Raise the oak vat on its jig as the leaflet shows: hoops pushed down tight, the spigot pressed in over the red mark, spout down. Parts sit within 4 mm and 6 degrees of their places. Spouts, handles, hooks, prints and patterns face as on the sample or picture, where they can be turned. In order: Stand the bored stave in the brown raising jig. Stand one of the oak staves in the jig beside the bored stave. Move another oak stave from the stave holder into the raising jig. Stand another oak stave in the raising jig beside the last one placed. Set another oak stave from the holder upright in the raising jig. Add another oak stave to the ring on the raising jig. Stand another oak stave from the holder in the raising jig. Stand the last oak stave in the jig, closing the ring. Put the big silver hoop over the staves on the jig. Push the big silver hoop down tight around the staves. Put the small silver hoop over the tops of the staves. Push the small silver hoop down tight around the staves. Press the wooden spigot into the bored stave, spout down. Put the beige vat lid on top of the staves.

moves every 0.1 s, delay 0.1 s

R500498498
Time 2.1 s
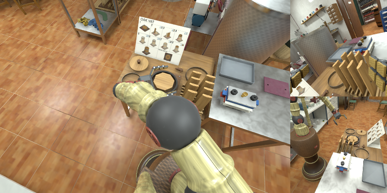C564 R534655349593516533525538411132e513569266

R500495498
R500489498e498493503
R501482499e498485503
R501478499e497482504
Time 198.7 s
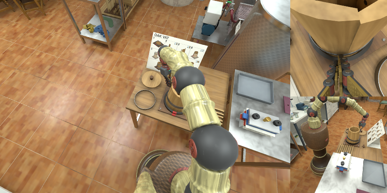C564 R547719383524593471425499434000e539602311

R534490530502489511500
R541498534502487513500
R542498534502486513500
R541496532503486512500
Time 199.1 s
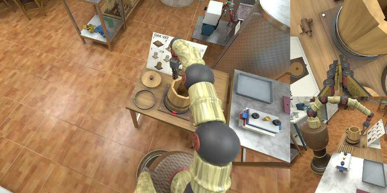C564 R562717397511596476438488422000e551607316

R540495529503487512500
R538495525503487512500
R536496517504486512500
R531496505505486512500
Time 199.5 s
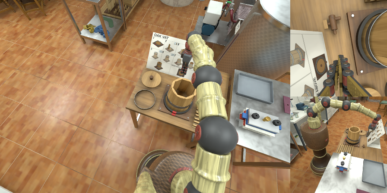C564 R577716407498598481457482411000e563616320

R526495493505486511500
R521495478506486511500
R516495465506486511500
R511495455506487511500
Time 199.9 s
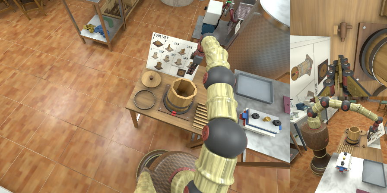C564 R586715400485598487479484404000e572607314

R508496449506487511500
R507497446507486511500
R507496446507486511500
R507496448506487510500
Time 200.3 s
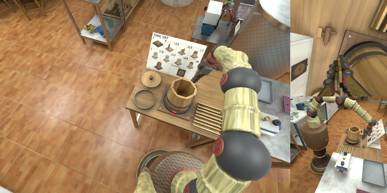C564 R589714380472596493500493400000e577592300

R507496451505488509500
R505497461503490508500
R503498472502493506500
R502498485501496503500
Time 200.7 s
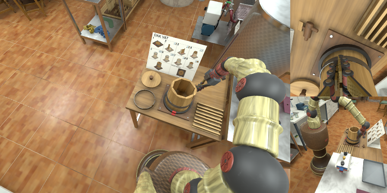C564 R591714364462592495514500401000e581586292

hold
hold
hold
R497506499
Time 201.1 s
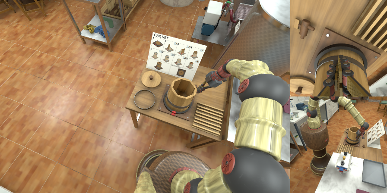C564 R591714363462592494516500401000e581586291

R494513499
R495517498
R498515499
R499514498
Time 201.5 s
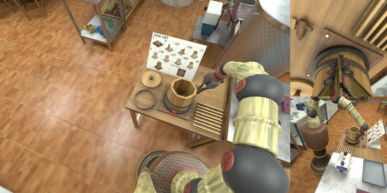C564 R590720363462592494516500401000e582589293

R499514498
R499514498
R498512498
R498510497
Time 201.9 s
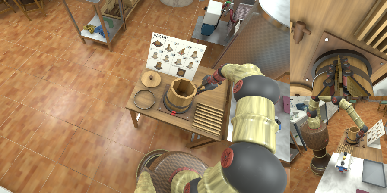C564 R590724364461592494516500401000e582593295

hold
hold
R498513497
R498515497500500499500
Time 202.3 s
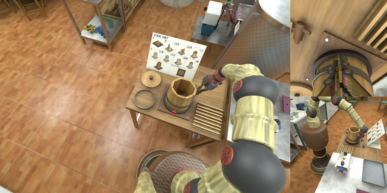C564 R591724365460592494516501401000e583594296

R497516496
R497515496
hold
hold
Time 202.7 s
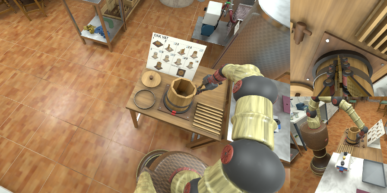C564 R591725366459591494516501401000e584595297

R498504495
R500492494
R505480490500505497500
R510470485500510498500
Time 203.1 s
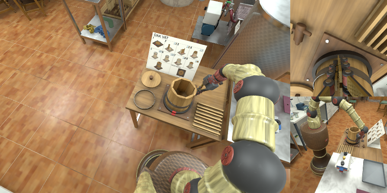C564 R591722362460592494513500401000e583591292

R514471480500515499500
R512480477500518500500
R509487477500519500500
R505489477500519500500
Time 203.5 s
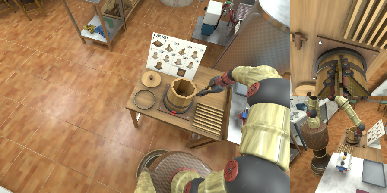C564 R596714355461592505489500401000e583580283

R501489476500520500500
R498489475500520500500
R495490475499520500500
R492491475499520501500
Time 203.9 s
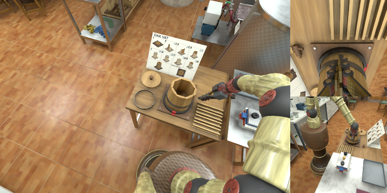C564 R596710345464592516461500408000e580571271

R490492476500519501500
R489493476500519500500
R486494477500519500500
R484495478500520500500
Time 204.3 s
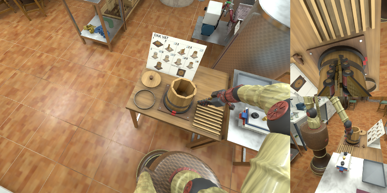C564 R591707336470592525436501423000e574564261

R483496480499520500500
R482498480499520501500
R481499482500519501500
R479501483500519500500
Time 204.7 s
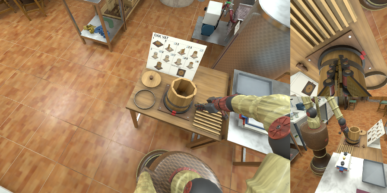C564 R584707328478592533417500445000e566559252

R478502486500519500500
R477503489500520501500
R477503492500520501500
R477504495500520500500
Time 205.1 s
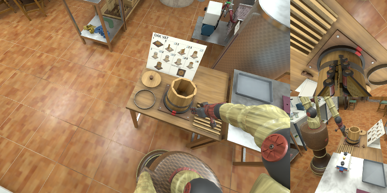C564 R575708324489592537404500471000e559557246

R477505499500519500500
R477505501500519501500
R477505504500519501500
R478506505500518500500
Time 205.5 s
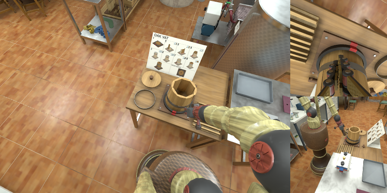C564 R565711325500592539400500499000e553557247

R482505505501514500500
R487503504501510501500
R494500501501506501500
hold
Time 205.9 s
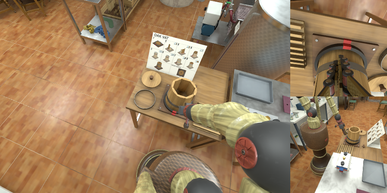C564 R559713327506592539401500516000e550558249

hold
hold
R501503503500499500500
R502507507
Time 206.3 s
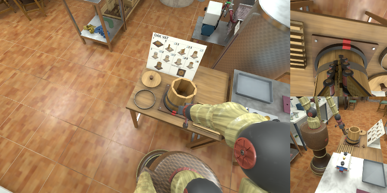C564 R559714328506592539401500515000e550559250

R502511505
R501512501
R500512498
R500511498
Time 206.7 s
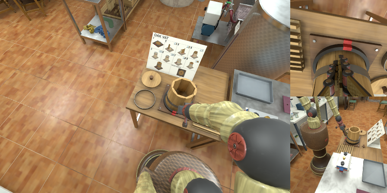C564 R560719329506592539401500515000e550564251

R500516498
R500519498
R500514501
hold
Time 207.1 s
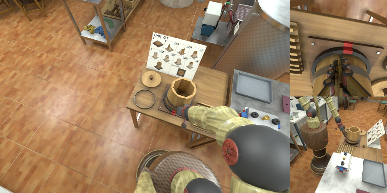C564 R560722330506591540401500515000e550569251

R500506500498500500500
hold
hold
R500510500
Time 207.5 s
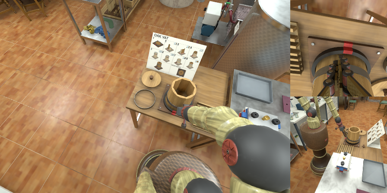C564 R560722330506591540401500515000e550568251

R500514500
R501514500
hold
hold
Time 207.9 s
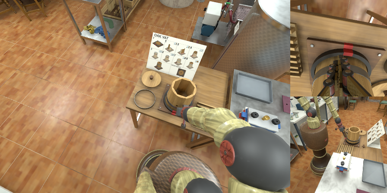C564 R560725330506591540401500515000e550571251

R501510500
R501513500
R501514500
hold
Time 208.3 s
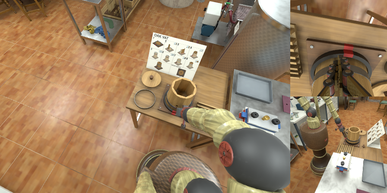C564 R560726330506591541401500515000e550572251

R501509501
hold
R501506501
R500497498
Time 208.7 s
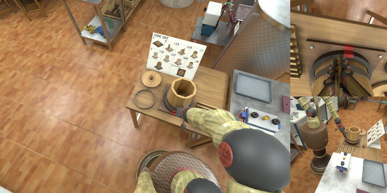C564 R560726330506591540401500515000e550572251

R501486494498499500500
R507476490499493500500
R515472486499487500500
R521477486500483500500
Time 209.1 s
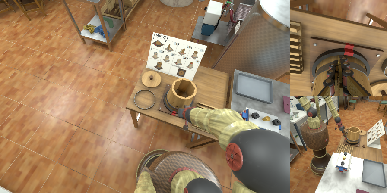C564 R562719325502592539400500506000e552564245

R523484490500481500500
R523488495499481500500
R523489499499481500500e515493509
R523490503500481500500
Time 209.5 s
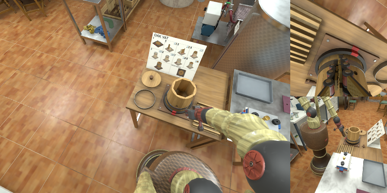C564 R572714323491592538402500478000e556563244

R523490505500480499500
R522491506500480499500
R522490509500481500500
R521491512500481500500
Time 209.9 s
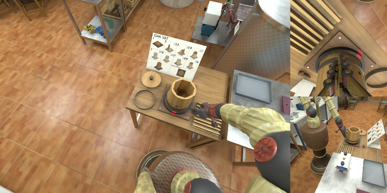C564 R581711327481592534413500451000e563564248

R521493514500481499500
R520494515500481499500
R518495516500481500500
R517496518500481500500
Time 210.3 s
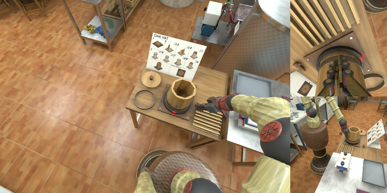C564 R589709333472592527430500429000e570567255

R515497518500481500500
R514499520501481500500
R512500521501481500500
R510501522500481499500
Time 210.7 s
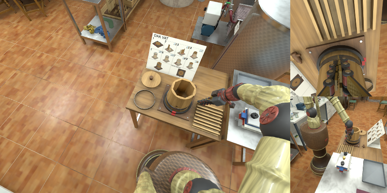C564 R594709342465592518452499412000e577572265

R507502522500480499500
R503503522501480500500
R500504522501481500500
R497504522501481500500
